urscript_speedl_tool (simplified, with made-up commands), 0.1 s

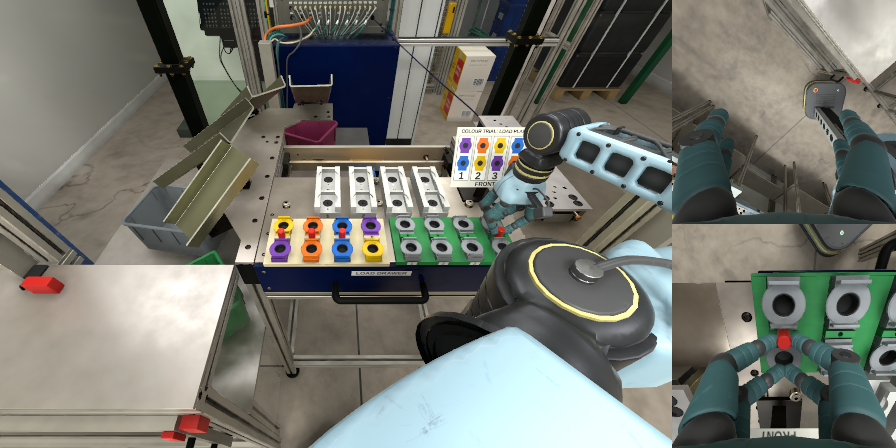R 358 461 418, 0 100 0, -100 0 0, 9, tips 19 -13 130, 19 13 130, -19 6 128, -19 -5 127. L -530 55 -183, 0 100 0, 74 0 67, 112, tips 19 66 131, 19 -66 131, -19 -66 131, -19 66 131. Base. Head -42 48. Camera 503, 0 74 67, 100 0 0

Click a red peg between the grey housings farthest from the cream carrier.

right: speedl(in_tool([-0.003, -0.001, -0.009, 0.00, 0.00, 0.00]), a=5)
right: rq_move(255)
right: set_thumb([0.000, -0.051, 0.010])
right: set_index([0.000, 0.081, 0.020])
right: set_middle([0.000, 0.051, 0.021])
right: set_ring([0.000, -0.051, 0.020])
left: speedl(in_tool([0.002, 0.006, -0.001, 0.00, 0.00, 0.00]), a=5)
left: rq_move(0)
left: set_thumb([0.000, 0.000, 0.000])
left: set_index([0.000, 0.000, 0.000])
left: set_middle([0.000, 0.000, 0.000])
left: set_ring([0.000, 0.000, 0.000])
set_base([0.000, 0.000, 0.00])
set_head([0.00, 0.00])
